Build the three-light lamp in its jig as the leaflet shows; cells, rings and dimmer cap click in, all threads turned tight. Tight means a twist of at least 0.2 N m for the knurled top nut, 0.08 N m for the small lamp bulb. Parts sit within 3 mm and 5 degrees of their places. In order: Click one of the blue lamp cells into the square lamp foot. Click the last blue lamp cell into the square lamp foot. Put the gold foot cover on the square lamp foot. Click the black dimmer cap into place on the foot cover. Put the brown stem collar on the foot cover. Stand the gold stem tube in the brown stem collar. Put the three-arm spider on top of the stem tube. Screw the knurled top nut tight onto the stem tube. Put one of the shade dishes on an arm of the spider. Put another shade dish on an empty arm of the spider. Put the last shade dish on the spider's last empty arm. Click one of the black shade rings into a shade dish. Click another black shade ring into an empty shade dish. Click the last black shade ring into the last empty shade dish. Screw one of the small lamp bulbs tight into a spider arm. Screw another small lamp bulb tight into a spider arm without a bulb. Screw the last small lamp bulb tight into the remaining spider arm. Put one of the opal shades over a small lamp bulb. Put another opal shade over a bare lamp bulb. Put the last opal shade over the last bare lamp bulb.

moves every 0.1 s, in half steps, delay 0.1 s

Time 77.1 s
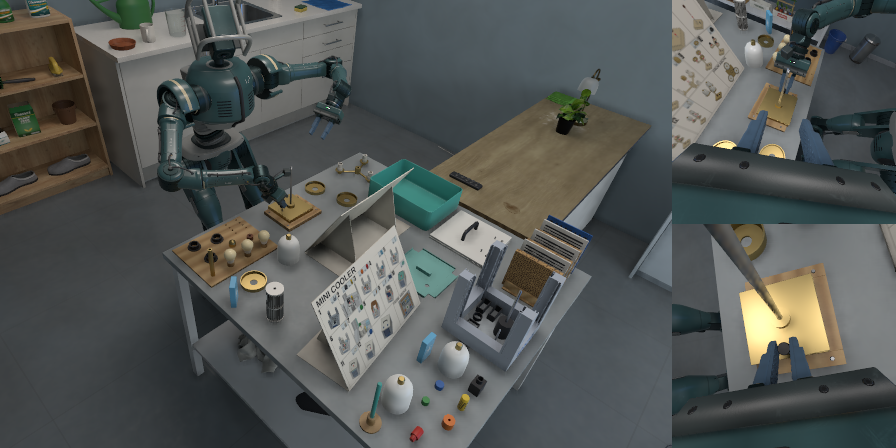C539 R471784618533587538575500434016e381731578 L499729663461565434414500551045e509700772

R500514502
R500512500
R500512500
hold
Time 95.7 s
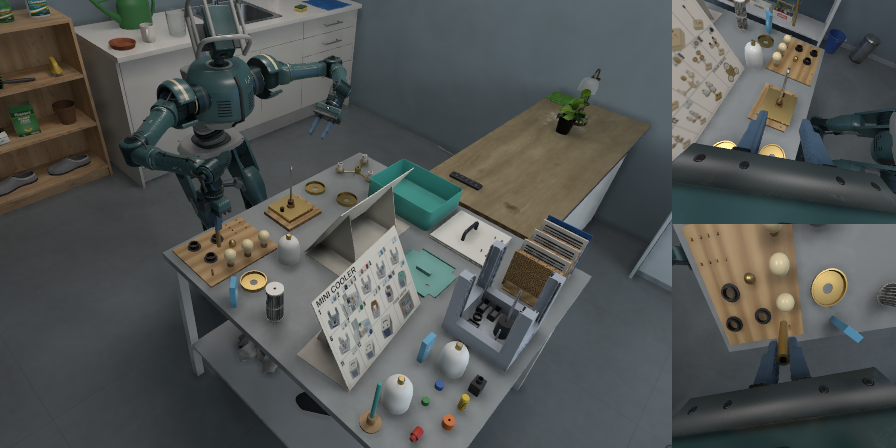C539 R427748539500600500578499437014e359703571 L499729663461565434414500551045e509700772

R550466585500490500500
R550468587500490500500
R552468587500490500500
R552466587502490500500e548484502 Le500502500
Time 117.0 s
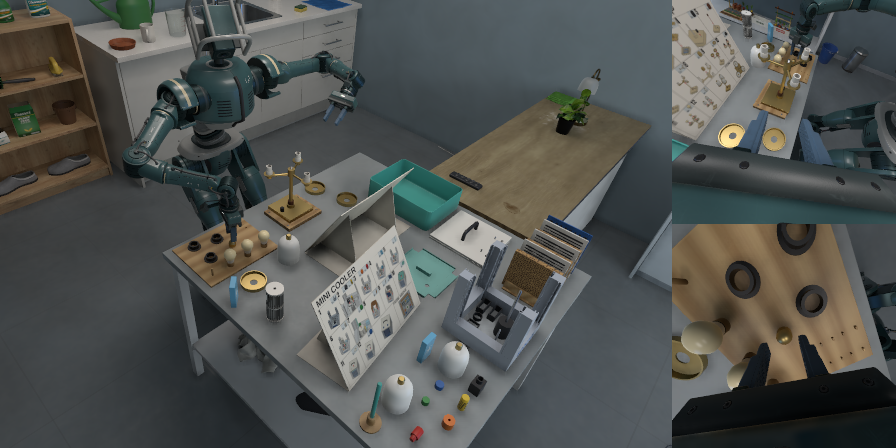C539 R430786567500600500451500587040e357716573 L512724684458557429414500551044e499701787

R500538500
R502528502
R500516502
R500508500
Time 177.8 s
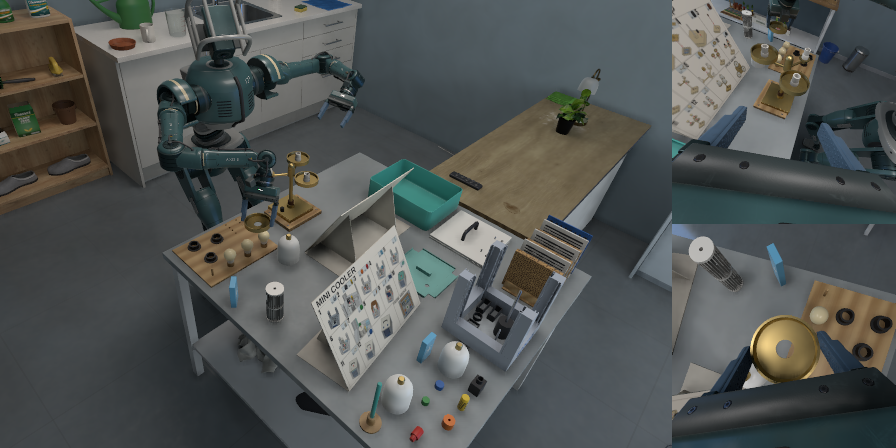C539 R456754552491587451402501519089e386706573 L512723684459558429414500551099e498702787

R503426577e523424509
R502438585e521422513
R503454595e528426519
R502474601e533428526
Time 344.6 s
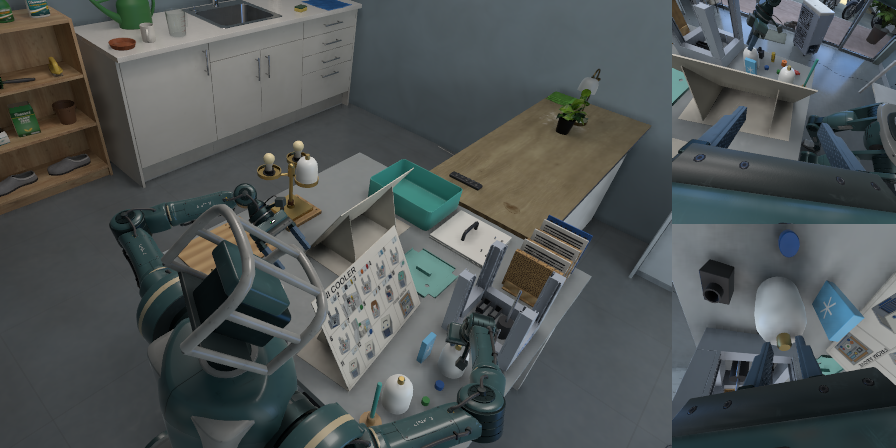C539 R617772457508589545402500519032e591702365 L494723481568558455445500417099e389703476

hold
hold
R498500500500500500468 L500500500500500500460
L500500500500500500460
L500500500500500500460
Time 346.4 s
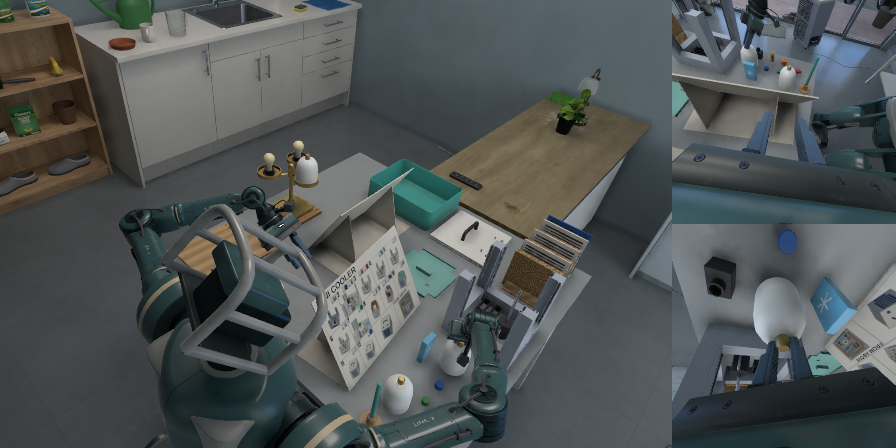C539 R617767457508589545402500519018e591699364 L502722476566563458440510420032e396705480

R505412474e508450469 L579488445542526501500
R507412461e507446455 L577490447544528501500
R508416449 L577492447548532502500
R511426439 L577502447548534504500e627474517
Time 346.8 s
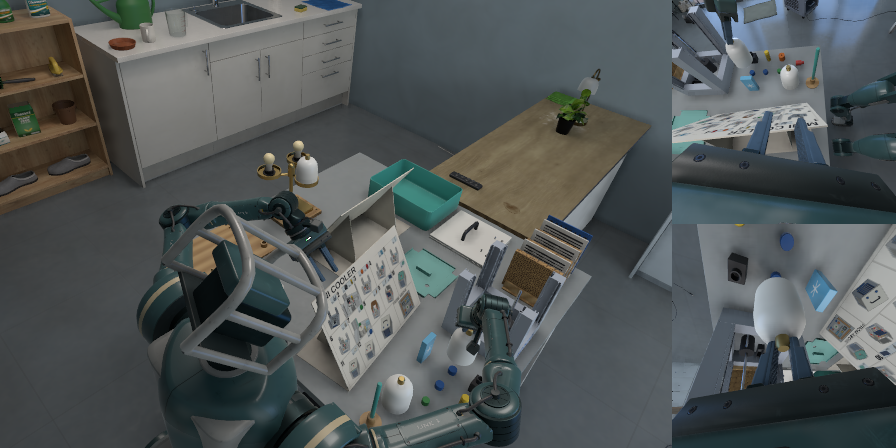C539 R618748452508589545402500519018e593689356 L520720464558575468426532441032e419706490

R512432431 L577512447548536506500e628466505
R513448421 L572532450547538508500
R517466411 L566548453545542509500
R517484407 L562560457543542511500
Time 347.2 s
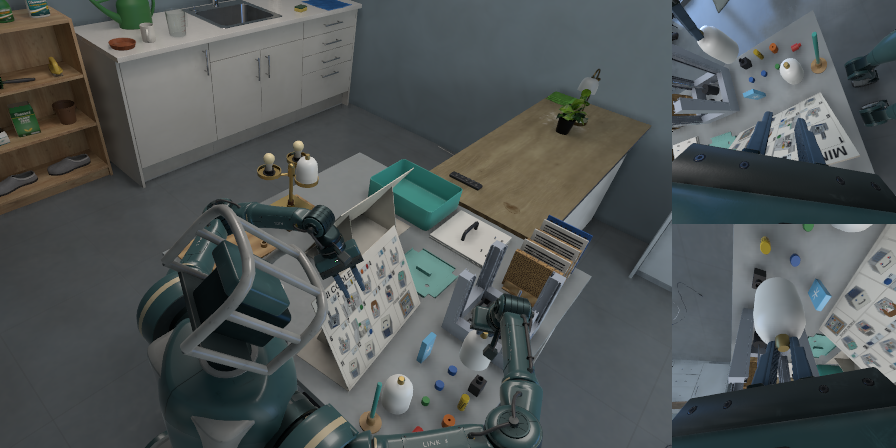C539 R621733437508589545402500519018e594683341 L537723452547587483413543479032e447700491

R518494403 L559566461541542513500
R518498401 L557568460539542515500
R516500403e486512416 L557566460537542514500
R515500405e481510421 L557566460532540516500
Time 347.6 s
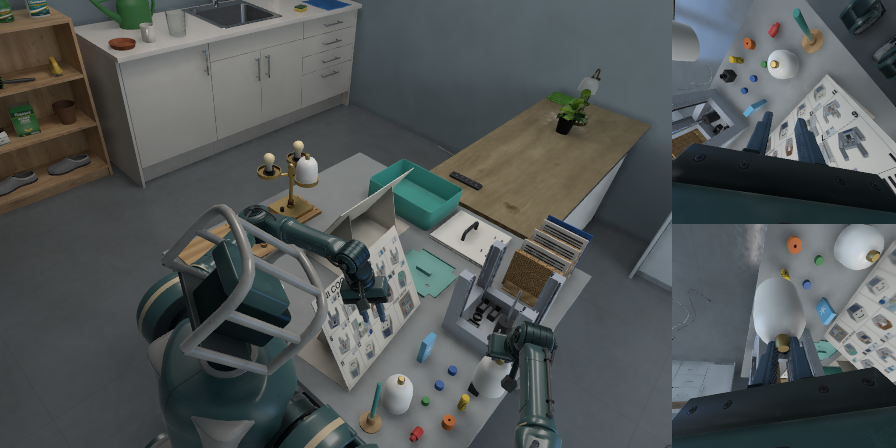C539 R624731415508589545402500519018e594686321 L551737443534594498408534521032e471699484

R515500407 L557566460530538518500
R513500425 L559566461526534517500
R511498445 L557564462522532517500
R506500464 L544550469517524512500
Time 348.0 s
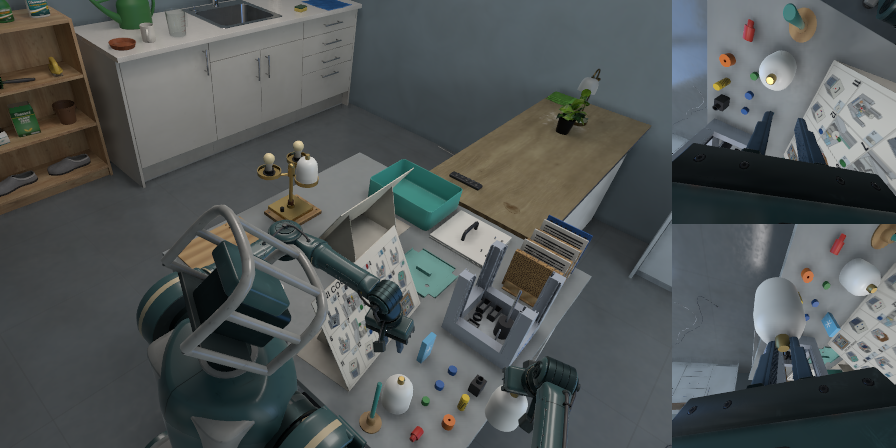C539 R627731397508589545402499519018e589689305 L562750435524596511415515550032e491700470

R505500478 L533536476511516507500
R501500490 L520524484505508505500
L511512493502504502500
R500500500 L504504498
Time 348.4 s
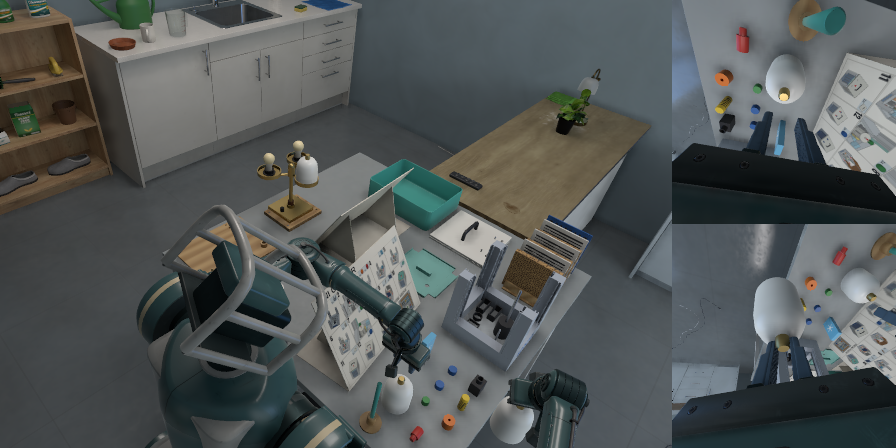C539 R628731390508589545402499519018e588691301 L572761429517597520424500565032e500702459

L502502498
hold
L500500500
hold
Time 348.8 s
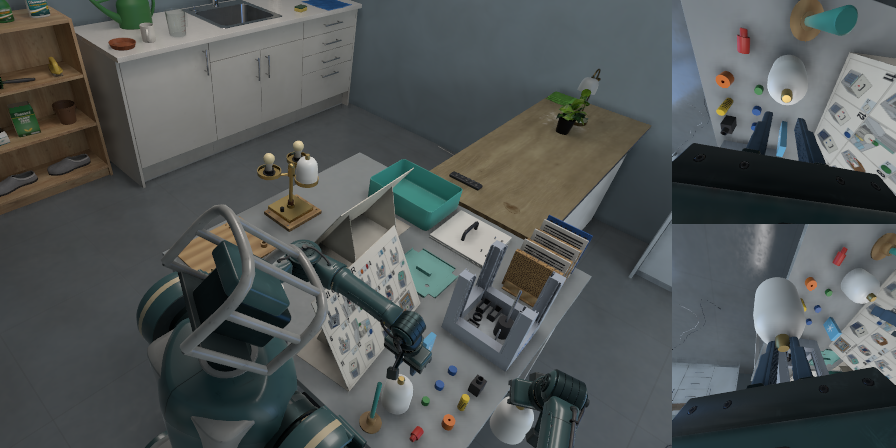C539 R628731390508589545402499519018e588691301 L572761428517597520425500566032e501702458

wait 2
L496512498
L495526493
L495540493
L495546493
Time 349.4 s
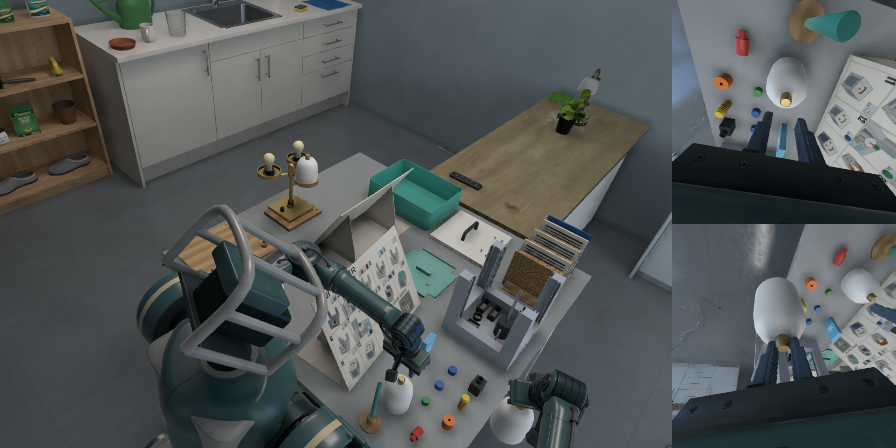C539 R628731390508589545402499519018e588691301 L572764428517597520424500565032e501704458

L497540496
L498530498
L500518500
L500510500
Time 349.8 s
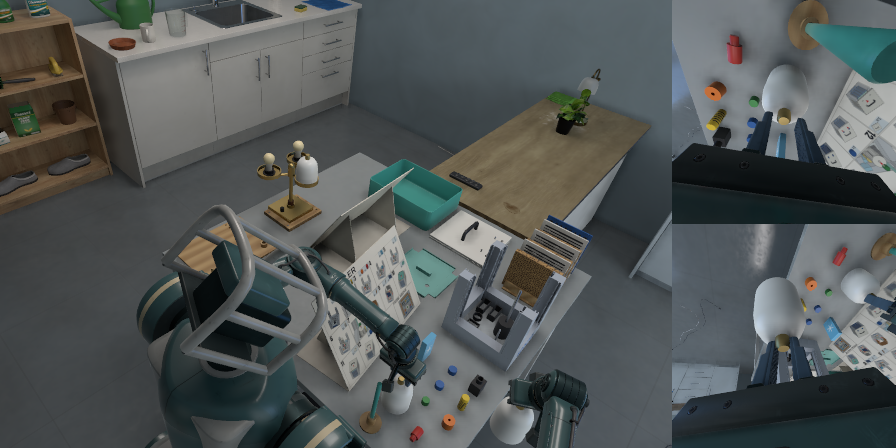C539 R628731390508589545402499519018e588691301 L571773427517597520425500566032e501708457

L500504500
hold
hold
L500500500500500500468
hold
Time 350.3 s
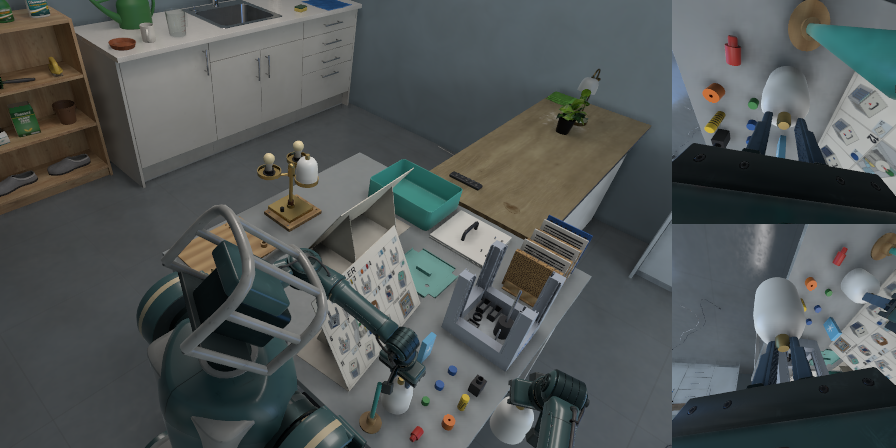C539 R628731390508589545402499519018e588691301 L571774427517597520425500566032e501709457

hold
hold
hold
hold
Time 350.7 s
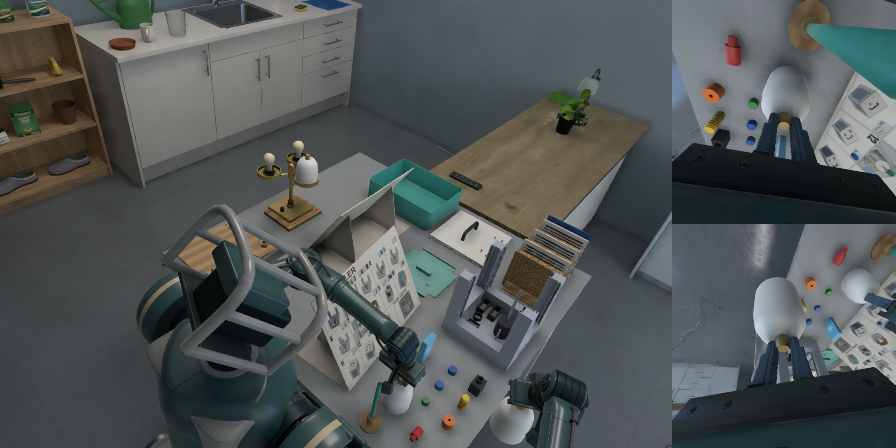C539 R628731390508589545402499519018e588691301 L571774427517597520425500566018e501709457

R494490501 L500492500
R483474504 L500480500
R473454509 L500460500
R462436514 L500438500
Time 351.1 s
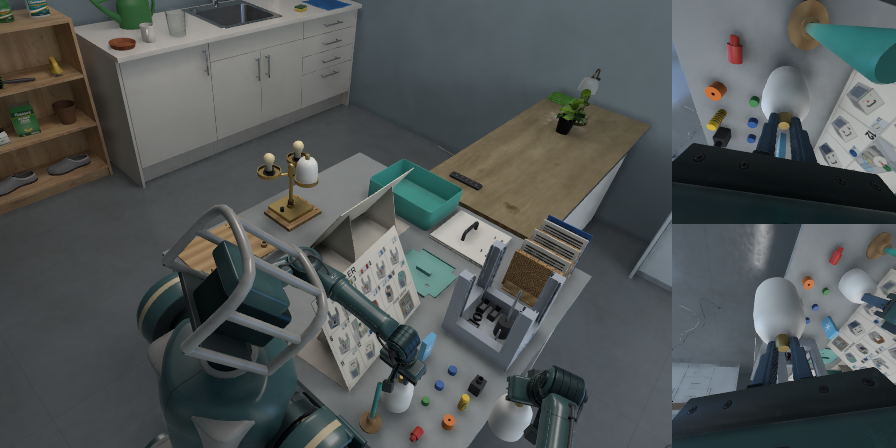C539 R626728390508589545402499519018e588691300 L571771427517597520424500566018e501708457

R456428515 L496420503
R452426514 L489406509
R454428515 L476404519
R454428515e498466514 L462408532
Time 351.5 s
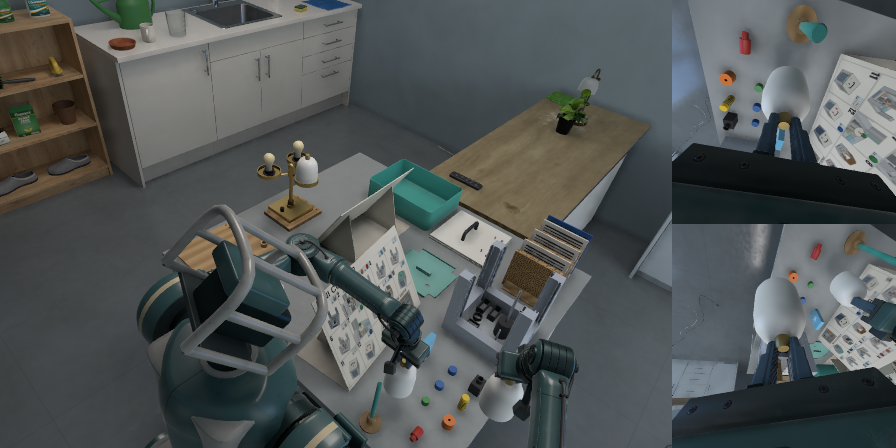C539 R616712394508589545402499519018e588687302 L569752428517597520424500566018e500699459

R460436513 L451416542
R469452510 L442426547
R479468506 L440430551
R490482503 L438430551
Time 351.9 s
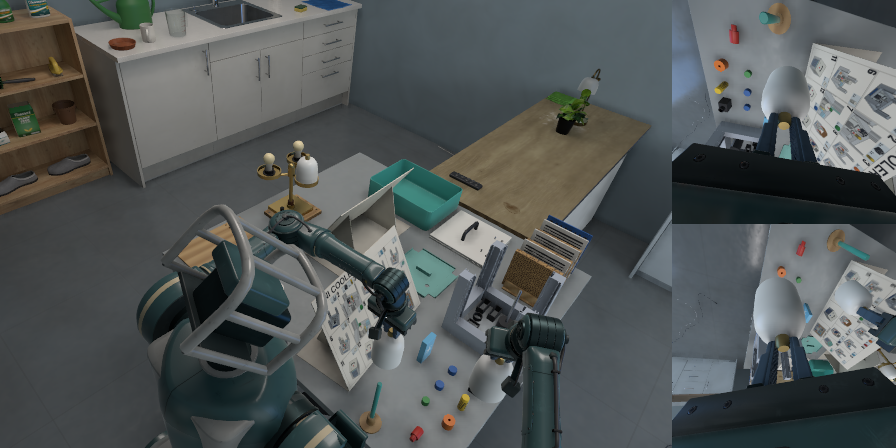C539 R608699396508589545402499519018e588681305 L558734437518596519425501566018e490689469

R496490502 L438430551
R498494502 L437430553
L437432553e434466530
R500500500 L437432553e429454524
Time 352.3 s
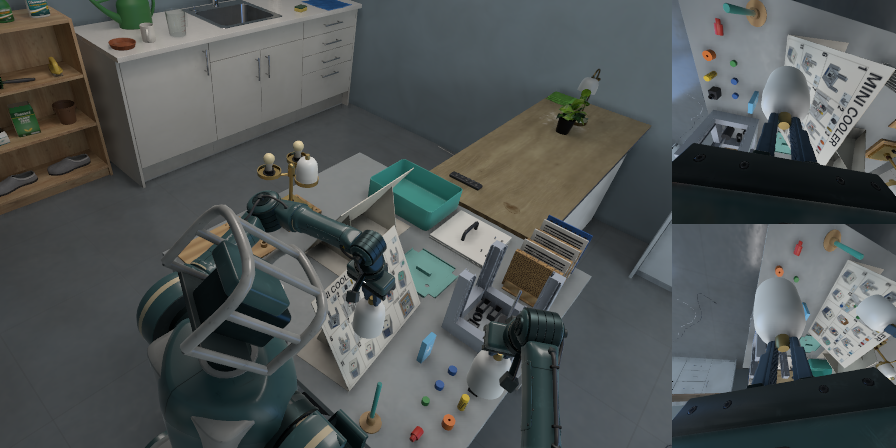C539 R607697397508589545402499519018e588679306 L546721447518596519425501566018e476682478

L440432551500500502500e423448517
L438430551e422450511
L438430551e423454505
L438430551e423460501
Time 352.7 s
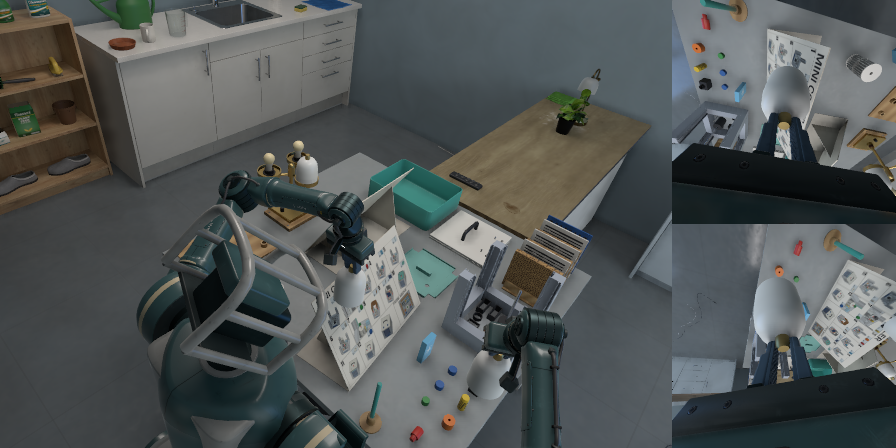C539 R607697397508589545402499519018e588679306 L530703460517597519425500566018e459671483

L446438546e436470498
L458450535e450472494
L473468523e466480494
L484482514e482490496
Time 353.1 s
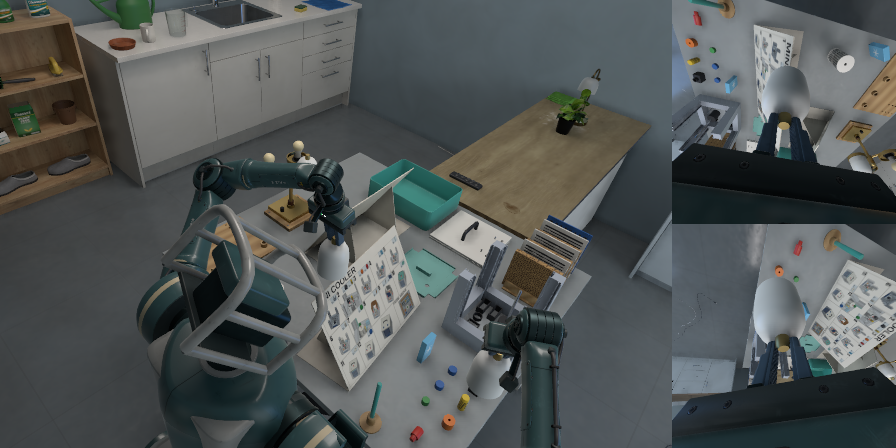C539 R607697397508589545402499519018e588679306 L519691469517597519425500566018e445664482

L493492507
hold
L500498500
hold
hold
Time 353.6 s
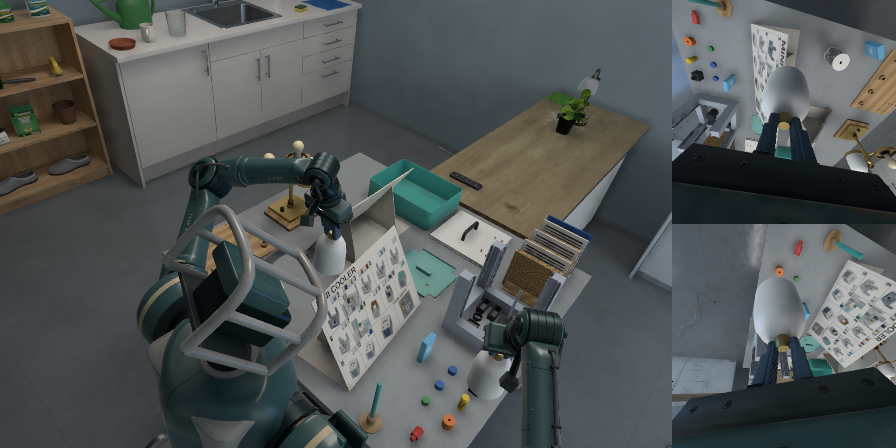C539 R607697397508589545402499519018e588679306 L518689470517597519425500566018e442663482

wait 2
B500502500
B500504500
B500505500
B499507500
B499509500
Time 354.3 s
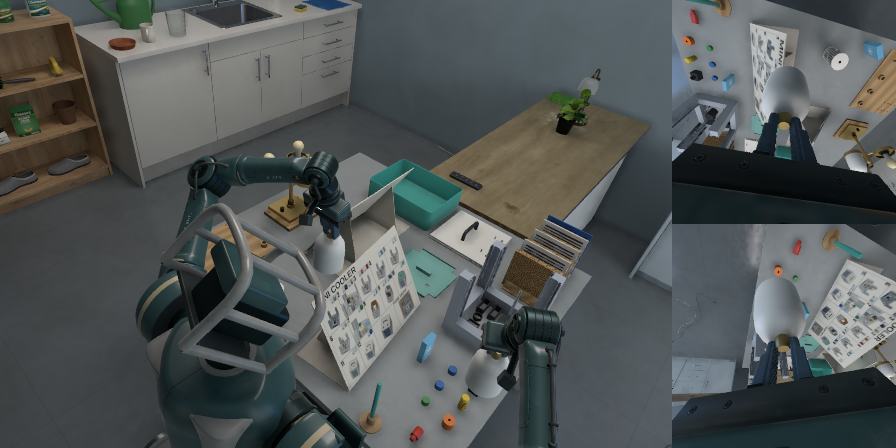C539 R606697398508589545402499519018e587679307 L517689471517597519425500566018e441663483

B500511501
B500512501
B499514500
B499516500
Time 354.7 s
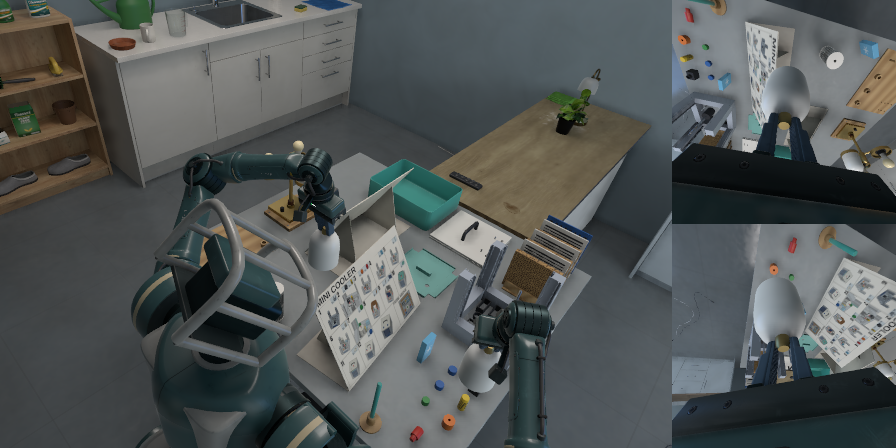C539 R602697401507589545402499518018e583679310 L513689474517597519424500565018e438663486

B499518501
B499519501
B499521500
B499522500
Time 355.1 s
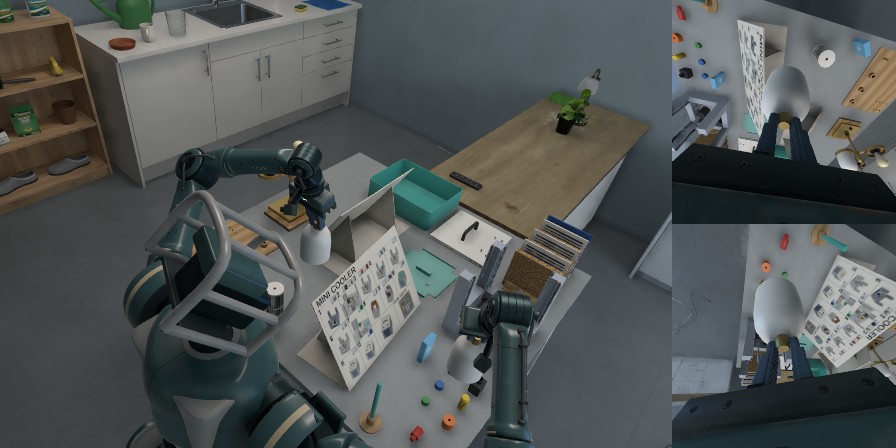C539 R596697406507589545402499518018e577679315 L507689479517597519424500565018e432663491

B498524501
B498525501
B499526501
B499527501
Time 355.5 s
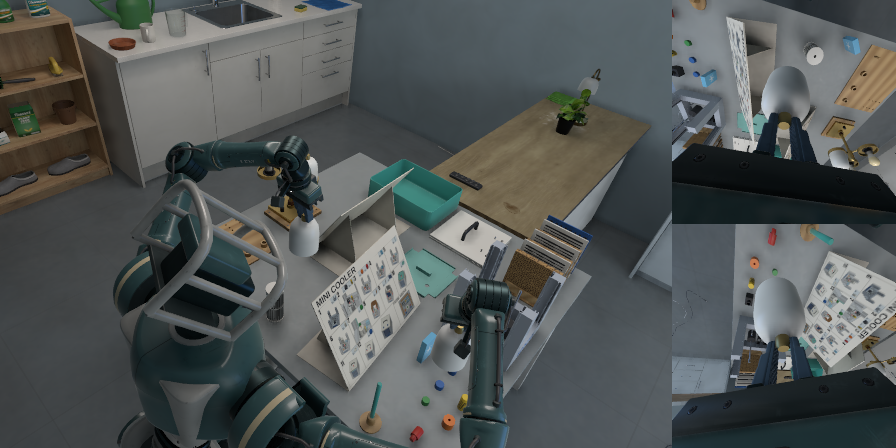C539 R588697413507589545402499518018e569679322 L498689486517597519424500565018e423663497

B498529501
B498531501
B498532501
B499532501
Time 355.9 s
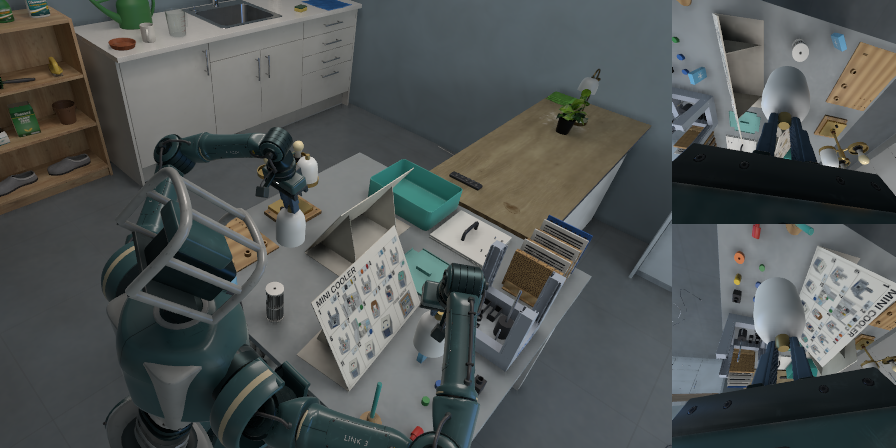C539 R578697422507589545402499518018e560679331 L488689495517597520424500565018e413663506

B498534501
B498535501
B498535501
B498536501
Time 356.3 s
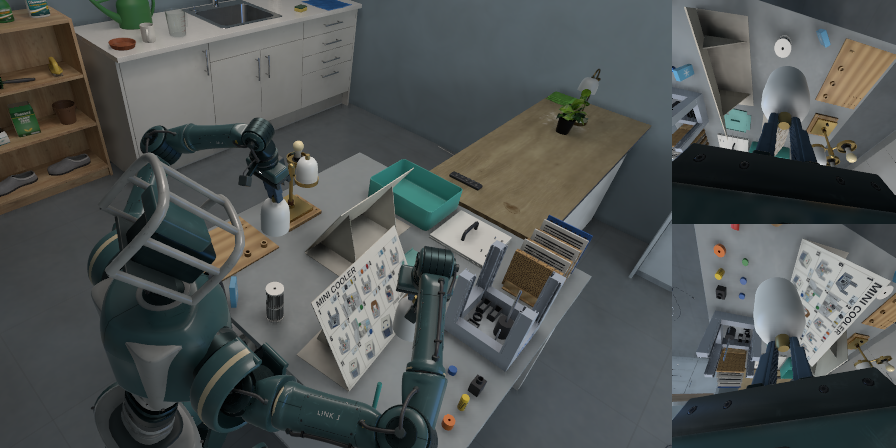C539 R568698431507589545402499518018e549679341 L478689503517597520424500565018e401663515

B498537501
B498538501
B498539501
B498539501
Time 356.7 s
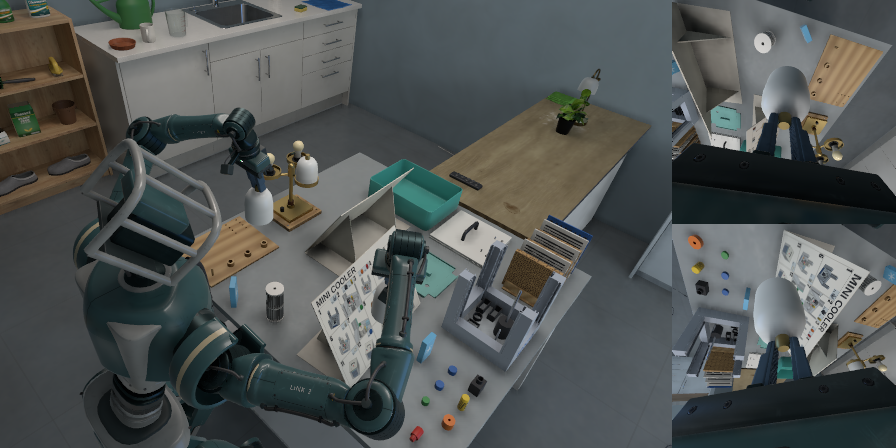C539 R554697443507589545402499517018e536679352 L464689515517597520424500565018e388663526

B498539501
B498539501
B498539501
B498540502
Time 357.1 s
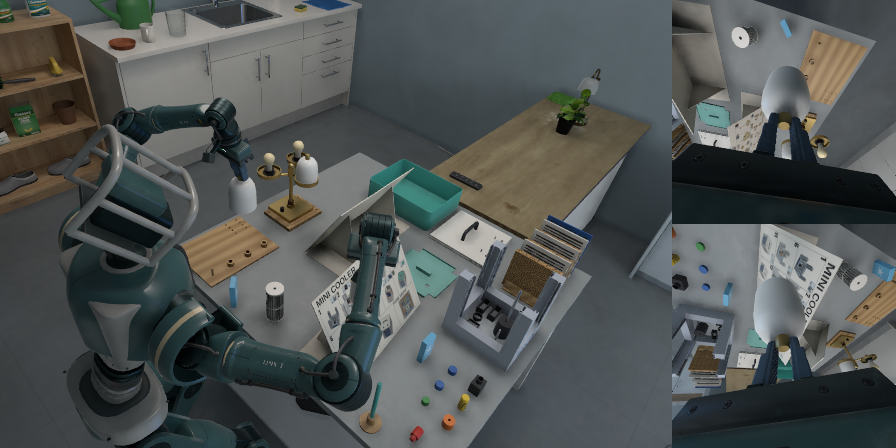C539 R541697455507589545401499517018e523679363 L450689527516597520423500564018e375663537

B498540502
B497540501
B497539501
B498539501
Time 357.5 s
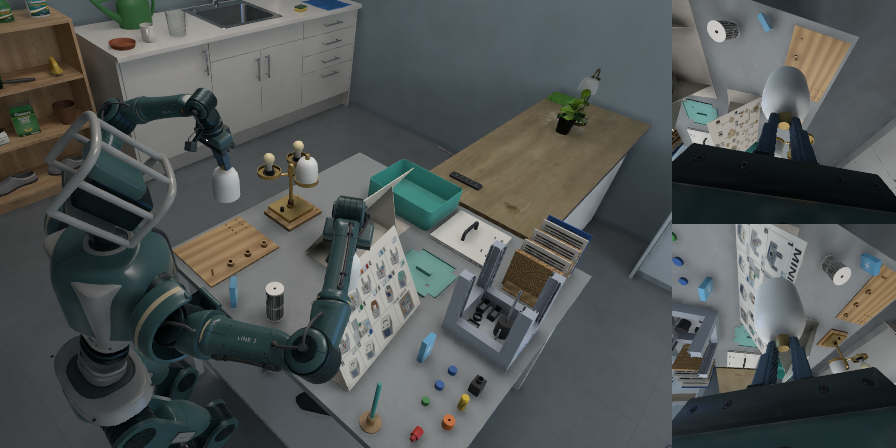C539 R527697467507589545401499517018e509679375 L436689538516597520423500564018e360663548

B498540501
B498540501
B498539501
B498538501
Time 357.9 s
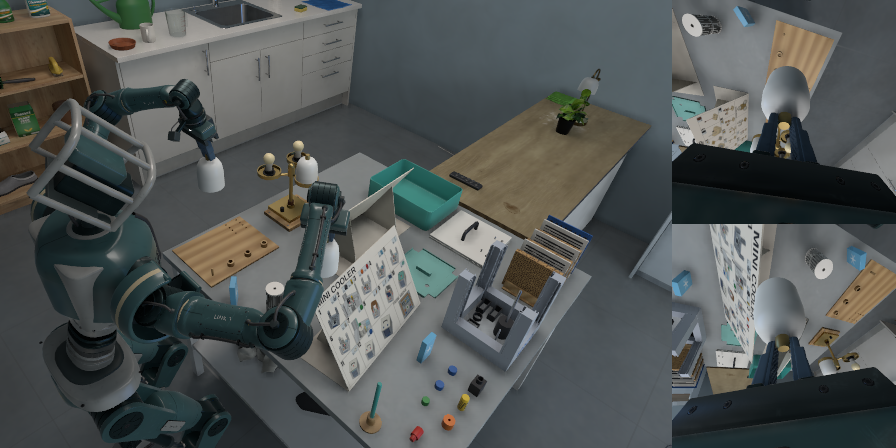C539 R513697478506589545401499516018e496679387 L422689550516597520423500564018e346663559

B498537501
B498537501
B498537501
B498536501
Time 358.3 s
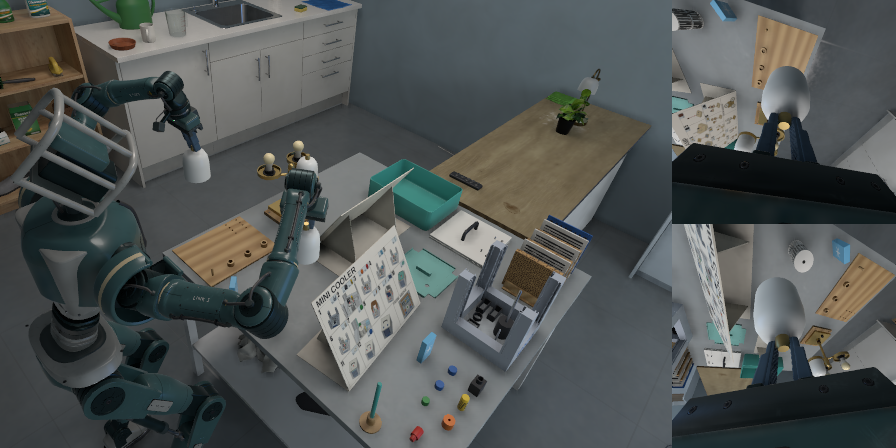C539 R500698489506589545401499516018e483679398 L408689560516597520423500563018e333663570

B498534501
B498534501
B498533501
B498532501
